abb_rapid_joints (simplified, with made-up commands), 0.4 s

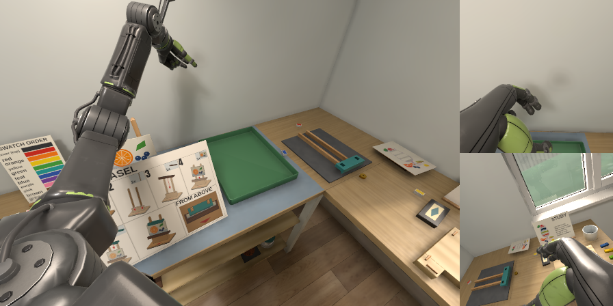R joints 67 90 -22 142 -107 83 -52, 392 -298 463, 67 50 -54, 57 -82 -5, 96, tips 15 -12 123, 21 106 124, 4 106 125, -13 107 122, -28 104 102. L joints 84 49 -31 60 42 -83 78, 650 519 440, 62 -37 -70, -36 -92 17, 52, tips 15 -13 124, 24 -80 125, 6 -80 125, -10 -40 66, -21 -39 59. Torso joints 450. Base. Head 29 41. Camera 96 44 627, 66 36 -66, 48 -88 0
T_ROB_R: MoveAbsJ [67.4,90.4,-22.5,142.1,-106.8,83.2,-52.0], v10, fine, tool0;
T_ROB_R: g_MoveTo 96.0;
T_ROB_R: Set_thumb [14.9,-12.1,123.1];
T_ROB_R: Set_index [21.1,105.7,124.2];
T_ROB_R: Set_middle [3.9,106.3,125.3];
T_ROB_R: Set_ring [-12.5,106.7,121.6];
T_ROB_R: Set_little [-28.2,104.4,102.2];
T_ROB_L: MoveAbsJ [83.5,49.5,-31.5,60.2,41.7,-83.1,77.8], v10, fine, tool0;
T_ROB_L: g_MoveTo 52.3;
T_ROB_L: Set_thumb [15.3,-13.1,123.9];
T_ROB_L: Set_index [24.0,-80.4,125.0];
T_ROB_L: Set_middle [6.3,-80.5,125.2];
T_ROB_L: Set_ring [-9.9,-40.1,65.8];
T_ROB_L: Set_little [-21.2,-39.4,59.5];
Set_torso [449.9];
Set_base [0.0,0.0,0.0];
Set_head [28.7,41.2];

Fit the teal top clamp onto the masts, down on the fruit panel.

T_ROB_R: MoveAbsJ [67.7,90.7,-22.2,142.5,-106.3,83.2,-51.8], v400, fine, tool0;
T_ROB_L: MoveAbsJ [83.3,49.9,-31.3,60.9,41.9,-83.3,78.0], v800, fine, tool0;
T_ROB_L: g_MoveTo 51.8;
T_ROB_L: Set_thumb [15.4,-13.2,123.9];
T_ROB_L: Set_index [24.0,-80.6,125.1];
T_ROB_L: Set_middle [6.3,-80.7,125.2];
T_ROB_L: Set_ring [-10.0,-40.0,65.8];
T_ROB_L: Set_little [-21.0,-39.5,59.5];
Set_base [73.3,-55.5,-13.1];
